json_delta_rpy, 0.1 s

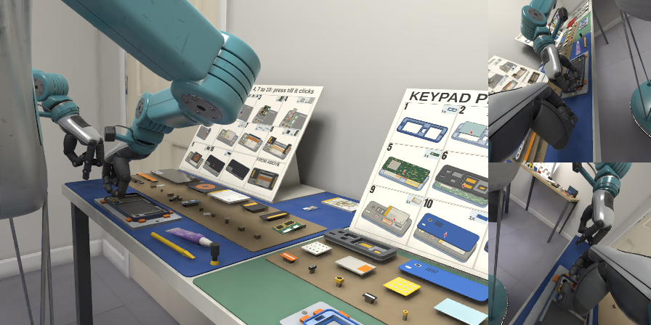R 305 117 14, -17 3 -98, -1 100 4, 8, tips 18 30 107, 18 64 108, 6 43 74. L 284 230 43, 0 0 -100, -59 80 0, 0, tips 21 -45 80, 17 -48 125, 6 -44 74. Base. Camera 24 -680 252, 61 77 -19, 78 -62 4

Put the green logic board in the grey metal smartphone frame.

{"right": {"position": {"x": 0.0, "y": 0.0, "z": 6.4}}}
